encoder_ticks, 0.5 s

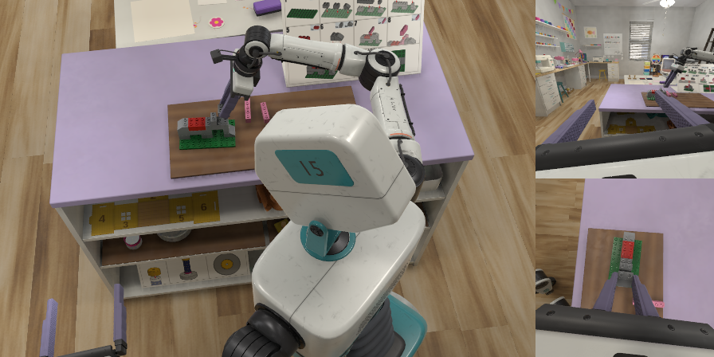R joints 89 52 -79 86 -88 78 -7, 584 -259 929, 27 25 -93, 66 -75 -1, 31. L joints -12 36 56 123 -67 76 -29, 395 355 1065, 74 -67 -10, -65 -74 16, 128. Torso joints 293. Base. Camera -164 439 2182, 35 -40 -85, -77 -64 -1
3060,2638,1148,3029,1044,2941,1964,31,1910,2457,2688,3448,1282,2918,1715,128,293,0,0,2048

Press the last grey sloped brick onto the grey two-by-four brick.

3053,2628,1141,3018,1040,2923,1951,1,1911,2457,2688,3447,1282,2918,1715,128,293,0,0,2048
